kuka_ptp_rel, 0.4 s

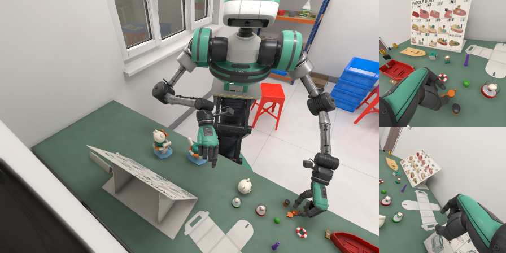R joints 42 37 -47 114 18 -64 43, 551 -76 1037, 36 9 -93, 89 25 37, 18, tips 15 24 124, 15 70 125, 6 43 74, -10 40 66, -22 39 59. L joints 27 43 -30 79 50 -39 42, 594 286 861, 17 -48 -86, -94 -33 0, 6, tips 15 -32 124, 15 -62 125, 7 -44 74, -10 -40 66, -21 -39 60. Torso joints 339. Base. Camera 982 -60 1619, -71 -16 -68, -20 98 -2

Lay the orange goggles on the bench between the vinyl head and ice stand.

R: GRIP(17.8)
L: PTP_REL {A1 0.16, A2 -1.50, A3 -0.59, A4 -2.28, A5 -0.33, A6 1.49, A7 -0.97}
L: GRIP(6.3)
